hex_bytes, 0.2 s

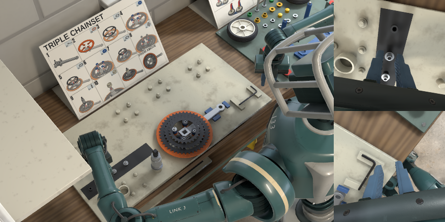R 306 1270 1029, 0 100 0, 100 0 -8, 23. L -261 1309 684, 0 100 -1, -59 1 81, 21. Base. Camera 1347, -3 81 58, 100 4 0

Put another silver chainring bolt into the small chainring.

800800800800800800CAD8037FE804800800800FB9800800800
